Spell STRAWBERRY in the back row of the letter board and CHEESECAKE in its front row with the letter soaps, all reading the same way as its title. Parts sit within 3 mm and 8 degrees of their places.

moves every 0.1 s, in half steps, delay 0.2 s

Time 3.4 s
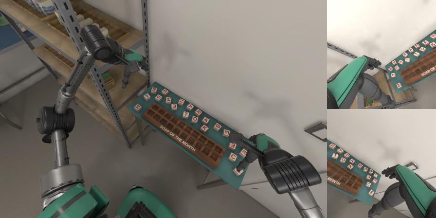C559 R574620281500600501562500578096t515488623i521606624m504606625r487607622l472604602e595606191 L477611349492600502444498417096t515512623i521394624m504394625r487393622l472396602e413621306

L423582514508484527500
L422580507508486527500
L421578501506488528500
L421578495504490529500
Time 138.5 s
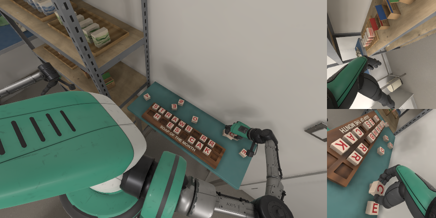C559 R606701329514598515424500565031t515523624i524570625m507570625r490543556l478542551e584630237 L353666377431569478502472404096t515512623i521394624m504394625r487393622l472396602e337616296

R395498536
R395498536500498503500
R395498536
R392500536
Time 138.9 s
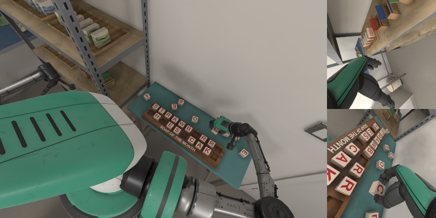C559 R585701336514598516423500564031t515523624i524570625m507570625r490543556l478542550e584630237 L353666377431569479502472404096t515512623i521394624m504394625r487393622l472396602e337616296

R394498537501498501500e505522527
R394500537501496501500
R395498536
R392502533499498501500
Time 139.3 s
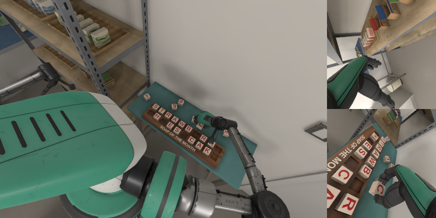C559 R563701344513598516423500563031t515523624i524570625m507570625r490543556l478542550e585634241 L353666377431569479502472404096t515512623i521394624m504394625r487393622l472396602e337616296

R394500534499498501500
R395498536
R395498536501498501500
R394500534501498501500e487540573
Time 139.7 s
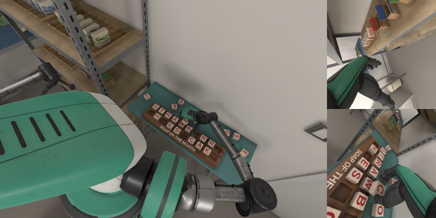C559 R542701351513598516421500562031t515523624i524570625m507570625r490543556l478542550e585642251 L353666377431569479502472404096t515512623i521394624m504394625r487393622l472396602e337616296

R394500534e481538578
R395498536500498500500
R395498536t500515497i500493499
R394500534500496500500
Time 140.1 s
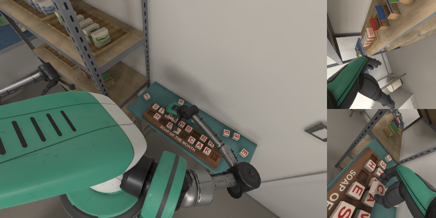C559 R520701358513598516421500561031t515523624i524570625m507570625r490543556l478542550e582650265 L353666377431569479502472404096t515512623i521394624m504394625r487393622l472396602e337616296

R398500533
R408500531
R426506523
R448518517
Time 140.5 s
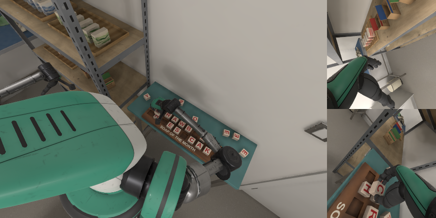C559 R499701365513598516420501560031t514523625i525569626m507570626r490543556l478542550e574658283 L353666377431569479502472404096t515512623i521394624m504394625r487393622l472396602e337616296

R469524509500498503500
R489524503
R499520499
R501514499
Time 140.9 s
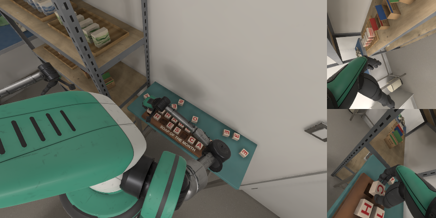C559 R489704369512598516419500559031t514523625i525569626m507570626r490543556l478542550e567663291 L353666377431569479502472404096t515512623i521394624m504394625r487393622l472396602e337616296

R500506500
Rt502515496
R500500500
hold
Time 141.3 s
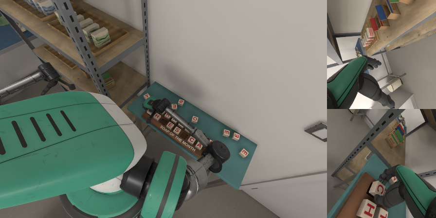C559 R489707368512598516419500559031t514523625i525569626m507570626r490543556l478542550e566664291 L353666377431569479502472404096t515512623i521394624m504394625r487393622l472396602e337616296

hold
R503502497504502498500
R503504497506502497500
R503510497506502497500
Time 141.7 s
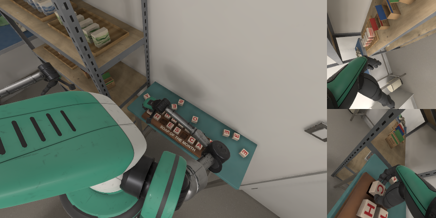C559 R489707369512598517419500559031t515524624i525570626m507570626r490543556l478542550e566664291 L353666377431569478502472404096t515512623i521394624m504394625r487393622l472396602e337616296

R501514499
R501516499
R500514500
hold
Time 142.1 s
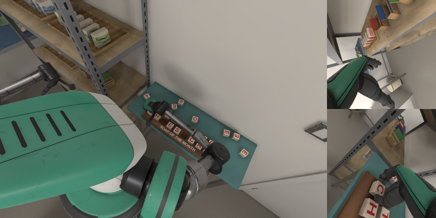C559 R490709368513597520420499560031t515524624i525570626m507570626r490543556l478542550e567665289 L353666377431569479502472404096t515512623i521394624m504394625r487393622l472396602e337616296

hold
hold
R500500500t501507499i499496499m499496499
R500502500t500501500i500499500m500499500
Rt500499500i500501500m500501500
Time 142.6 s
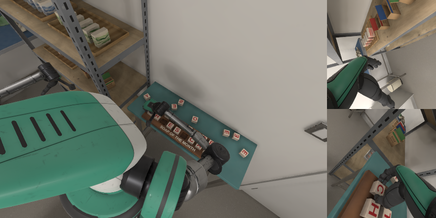C559 R490711368513597520420499560031t515524624i525570626m507570626r490543556l478542550e566666289 L353666377431569479502472404096t515512623i521394624m504394625r487393622l472396602e337616296

R501500499t500499500i500502500m500502500
R501494499t500498500i500502500m500502500
R501484499t500496500i500503500m500503500
R500472500t501490500i500508500m500508500r500498504l500499503
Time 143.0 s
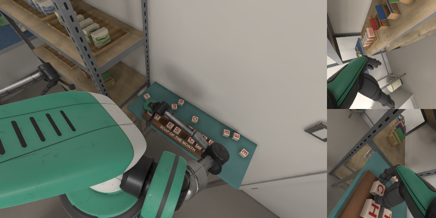C559 R490711368513597520420499560034t514523624i525571626m507572626r490543556l478542550e566666289 L353666377431569478502472404096t515512623i521394624m504394625r487393622l472396602e337616296

R501466501499502501500t501490500i499508500r500499503e506482508
R514468505496508502500t500493500m500505499r500498507l501498506
R530474512494518503500t500498500l500499503
R552484521495532506500r500500504
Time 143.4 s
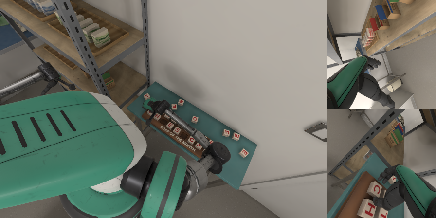C559 R490707368513597520420499560045t515517624i525577626m507577626r490542558l478541552e567664290 L353666377431569479502472404096t515512623i521394624m504394625r487393622l472396602e337616296

R569494529492544509500t500501500r500500502l500500502
R583500534489552512500r500500502
R587500536490554513500
R590498535493556513500r500500502l500500502
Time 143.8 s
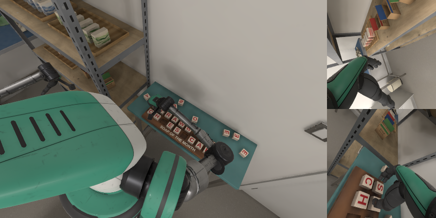C559 R499703372513598512434499575053t515513624i524580626m507580625r490541564l478540556e569662288 L353666377431569478502472404096t515512623i521394624m504394625r487393622l472396602e337616296

R589498534493554513500r500499501
R582500530495552511500l501500501
R573502527498546511500l501500501
R554512521499534510500
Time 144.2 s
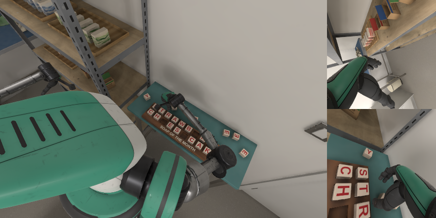C559 R515703378507600504464499593052t515513624i524580626m507580625r490541566l478539558e571662285 L353666377431569479502472404096t515512623i521394624m504394625r487393622l472396602e337616296

R537522513500522506500
R517528505499510501500
R504524501
R497516500
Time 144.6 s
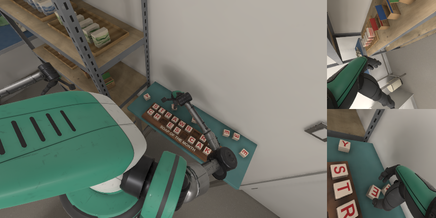C559 R528705383499600500493500600052t515513624i524580626m507580625r490540566l479539560e571663283 L353666377431569479502472404096t515512623i521394624m504394625r487393622l472396602e337616296

R500510500
R500504500
hold
hold
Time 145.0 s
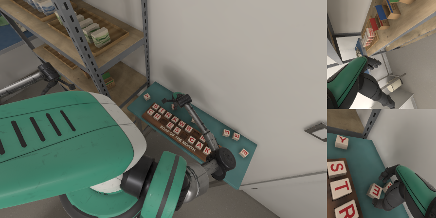C559 R529709383500600500494500600052t515513624i524580626m507580625r490540566l479539560e571664283 L353666377431569478502472404096t515512623i521394624m504394625r487393622l472396602e337616296

R500516500t500503500i500497499m500497500
R500530500t500505500i500495499m500495500e499504499
R500528500t500505500i500495500
R501510501t500505500i500495500m500495500
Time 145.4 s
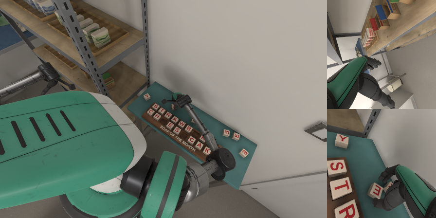C559 R529710383500600500494500600051t515514624i524580626m507580625r490540566l479539560e570664283 L353666377431569479502472404096t515512623i521394624m504394625r487393622l472396602e337616296

Rt500504500i500496500m500495500
Rt500504500i500495500m500495500
Rt500504500i500496500m500495500
Rt500504500i500496500m500495500
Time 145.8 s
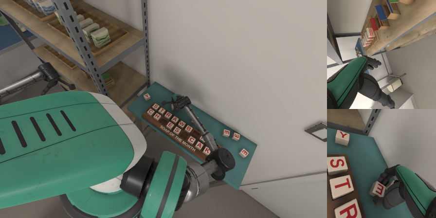C559 R529714383500600500494500600038t515520624i524573625m506572625r490540566l479539560e570665283 L353666377431569479502472404096t515512623i521394624m504394625r487393622l472396602e337616296

R500488500t500499500i500495500m499500500
R500476500t500503500i500499500m500499500
R500458500t500509498i500498499m500497499r500501498l500500499
R500448497t501516497i499496499m500494498r500500497l500500497
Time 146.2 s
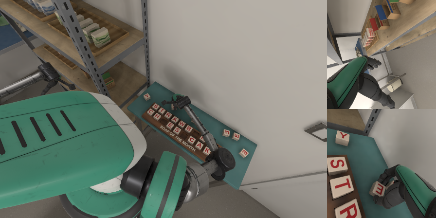C559 R529713383500600500494500600034t515520625i524569626m506570625r490540566l479539560e570665283 L353666377431569478502472404096t515512623i521394624m504394625r487393622l472396602e337616296

R503448491500492500500t501516496i499494498m500493497
R504458484500480500500i499492499m500492498r500500497
R506472473500464500500t501514497r500500497l501501498
R512482464501452499500l501501498
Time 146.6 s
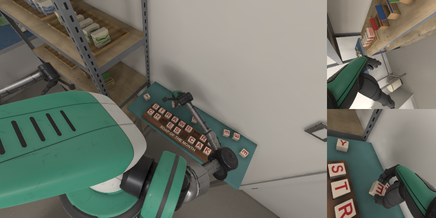C559 R529703382500600500491500600031t515523624i523570625m506569625r490540563l479540557e572662283 L353666377431569478502472404096t515512623i521394624m504394625r487393622l472396602e337616296

R513490457501444499500m499492497r500500497l501501498
R513498454500442500500i499493498l500500498
R513500454500440500500
R513500454500440500500r500501497l500500498
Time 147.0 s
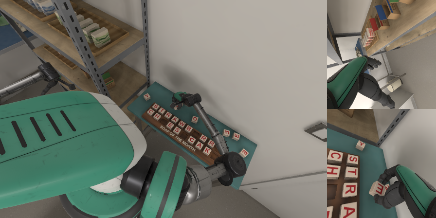C559 R531700376501600500462500593031t515523624i524569626m507569626r490540560l479540555e576657277 L353666377431569478502472404096t515512623i521394624m504394625r487393622l472396602e337616296

R513500454500440500500
R511502453500440500500
R513502454500438500500t501515497m500493498r499501499l500501498
R513500454499438499500
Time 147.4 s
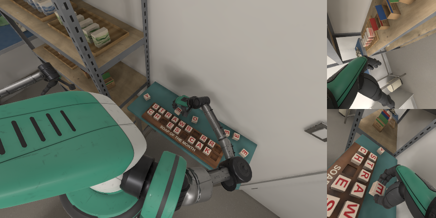C559 R533700367500600500428500569031t515523624i523569625m506569625r491541557l479541553e579655272 L353666377431569478502472404096t515512623i521394624m504394625r487393622l472396602e337616296

R510500454499438499500
R510500454499438499500r500502499e500492508
R510502454499440499500
R513502454499440499500
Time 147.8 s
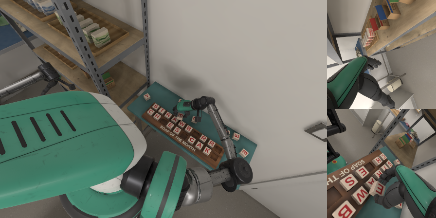C559 R536700356500600500404500527031t515523624i523569625m506569625r490542556l478542551e579655271 L353666377431569479502472404096t515512623i521394624m504394625r487393622l472396602e337616296

R511502453499438499500
R511500453499438499500
R511500453499438499500
R511502453499438499500
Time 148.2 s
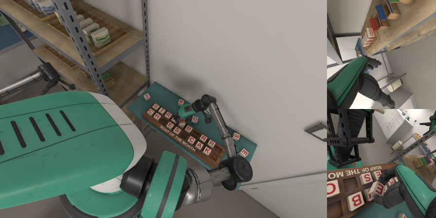C559 R538700347500600500401500484031t515523624i523569625m506569625r490543556l478542551e579654273 L353666377431569478502472404096t515512623i521394624m504394625r487393622l472396602e337616296

R511502453500438497500
R510502454500440497500
R510500457499444499500
R509502462499450499500e507484501
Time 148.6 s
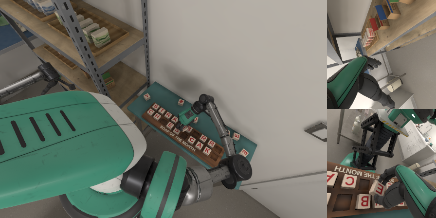C559 R541700337500600500417500444031t515523624i523569625m506569625r490543556l478542551e579654274 L353666377431569478502472404096t515512623i521394624m504394625r487393622l472396602e337616296

R506512470499462499500e508480500
R505522480499476499500e504488498
R503526491
R501524499500496500500
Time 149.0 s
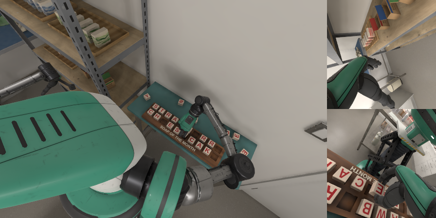C559 R543702330500600500438500421031t515523624i523569625m506569625r490543556l478542551e580651274 L353666377431569478502472404096t515512623i521394624m504394625r487393622l472396602e337616296

R500518500
R500510500
R500504500
hold
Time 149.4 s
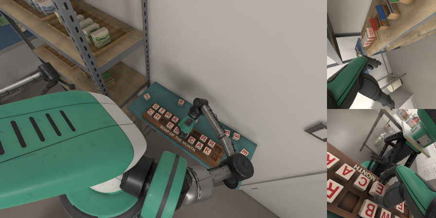C559 R543706330500600500441500419031t515523624i523569625m506569625r490543556l478542551e580652274 L353666377431569479502472404096t515512623i521394624m504394625r487393622l472396602e337616296

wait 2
R500500500499498501500
R500504503497498506500
R500510503
R499514501
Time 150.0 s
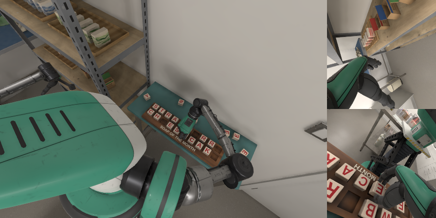C559 R543707330499600499442499419031t515523624i523569625m506569625r490543556l478542551e579652274 L353666377431569479502472404096t515512623i521394624m504394625r487393622l472396602e337616296

R500514500
R500512500
R500508500
R499504499500498500500
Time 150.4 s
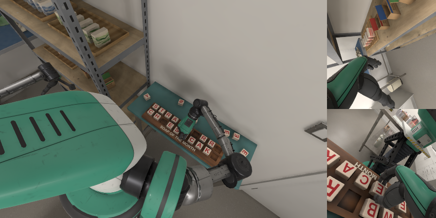C559 R543709330498600498442497419031t515523624i523569625m506569625r490543556l478542551e579653275 L353666377431569479502472404096t515512623i521394624m504394625r487393622l472396602e337616296

hold
hold
R500500500t501511498i500495499m500494498
Rt500504500i500498500m500498500
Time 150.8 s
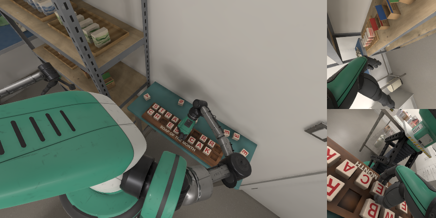C559 R543710330497600498442497418031t515523624i523569625m506569625r490543556l478542551e579654275 L353666377431569479502472404096t515512623i521394624m504394625r487393622l472396602e337616296

Rt500499500i500501500m500501500
Rt500499500i500502500
R500494500t500498500i500502500m500502500
R500484500t500498500i500503500m500503500
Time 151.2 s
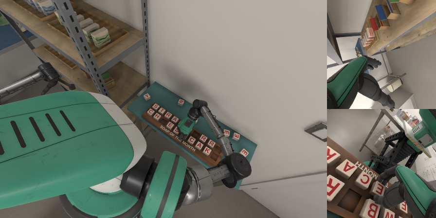C559 R543710330498600498442497418034t515521625i524570626m506570626r490543556l478542551e579654275 L353666377431569479502472404096t515512623i521394624m504394625r487393622l472396602e337616296

R500472500t500495500i500505500m500506500r500499501l500499501
R503468500501502499500t500493500i500508500m500509500r500499502
R518470501503508500500i500507500r500498506l500499504
R538478500503518503500r500499504l500499504
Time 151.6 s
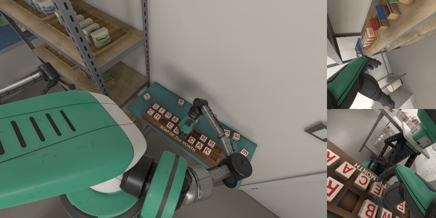C559 R543707330498600498442497418042t515518625i524574626m506575626r490543556l478541551e579653275 L353666377431569478502472404096t515512623i521394624m504394625r487393622l472396602e337616296

R566488499504532504500r500497504l501499506
R588496500504542504500r500499505
R602500500504548504500l501499504
R606500501507552504500l500500502
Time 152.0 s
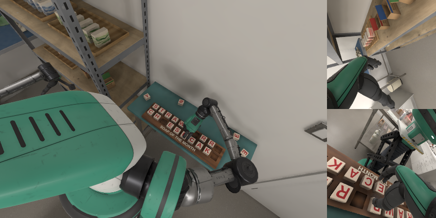C559 R552703330496600502430499429052t515513625i524580626m506580626r490540562l478539556e581650270 L353666377431569478502472404096t515512623i521394624m504394625r487393622l472396602e337616296

R609498501509552503500r500500502
R609498501509552503500r500500501
R609500501509552503500e508478474
R609500501510554501500
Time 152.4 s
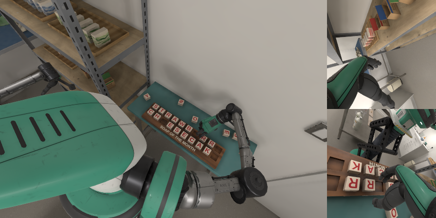C559 R573703330495600508409499458052t515513625i524580626m506580626r490540566l478539559e584646261 L353666377431569479502472404096t515512623i521394624m504394625r487393622l472396602e337616296

R608498500508554500500
R606498498508552500500
R608500500510552498500
R606500501510552495500
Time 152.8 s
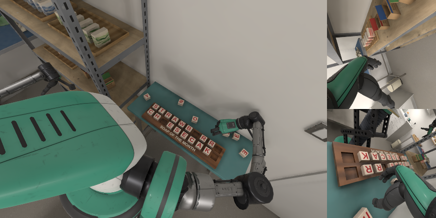C559 R595703331498599515400498495052t515513625i524580626m506580626r490540566l478539559e585643256 L353666377431569479502472404096t515512623i521394624m504394625r487393622l472396602e337616296

R598498501508548497500
R585500500507542496500
R564512499506532497500
R542524502503522497500
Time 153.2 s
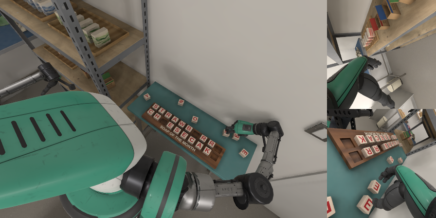C559 R616703331505598520404499529052t515513625i524580626m506580626r490540566l478539559e585643256 L353666377431569479502472404096t515512623i521394624m504394625r487393622l472396602e337616296

R520530502503510497500
R507526501
R500518500
R497510500
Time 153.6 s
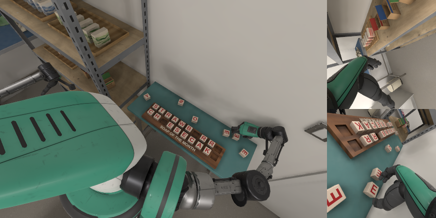C559 R624708331510597522409500542052t515513625i524580626m506580626r490540566l478539559e584645259 L353666377431569479502472404096t515512623i521394624m504394625r487393622l472396602e337616296

hold
R500500500
hold
hold
hold
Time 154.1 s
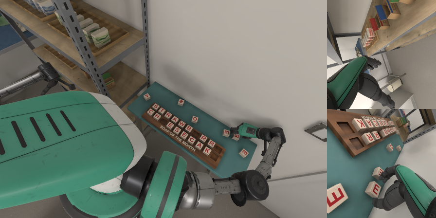C559 R624710331510597522409500541052t515513625i524580626m506580626r490540566l478539559e584646259 L353666377431569479502472404096t515512623i521394624m504394625r487393622l472396602e337616296

hold
Re497516503
Re493526502
Re490530502
Re490528505
Re489530506
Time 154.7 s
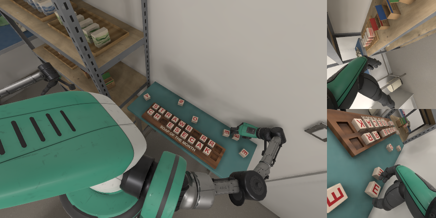C559 R624709332510597522409500541052t515513625i524580626m506580626r490540566l478539559e583648259 L353666377431569479502472404096t515512623i521394624m504394625r487393622l472396602e337616296

Re489530509
Re486532512
Re485530516
Re484530517
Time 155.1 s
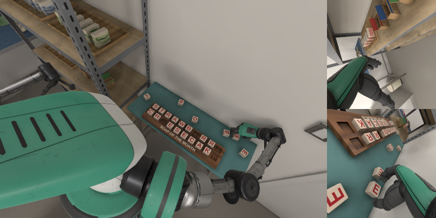C559 R624710331510597522409500541052t515513625i524580626m506580626r490540566l478539559e581654260 L353666377431569478502472404096t515512623i521394624m504394625r487393622l472396602e337616296

R500500500e484528520
Re482528522
Re482526525
R500500500e482522527
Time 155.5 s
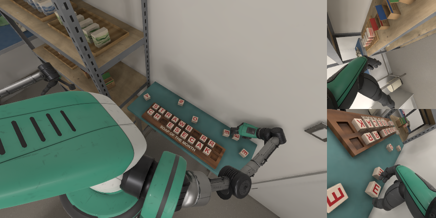C559 R624710331510597522409500541052t515513625i524580626m506580626r490540566l478539559e578660264 L353666377431569479502472404096t515512623i521394624m504394625r487393622l472396602e337616296

Re488514519
R499500499
hold
hold
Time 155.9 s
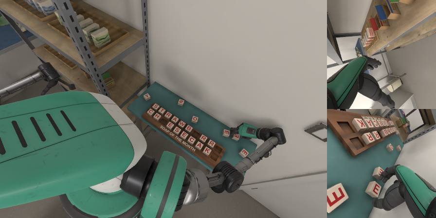C559 R624709332510597522409500542052t515513625i524580626m506580626r490540566l478539559e575665269 L353666377431569479502472404096t515512623i521394624m504394625r487393622l472396602e337616296

hold
R499502501500502500500t500504500i500496500m500495500
R497506503500504500500t500505500i500495500m500494500
R497510503t500505500i500495500
R500512500t500502500i500499500m500499500
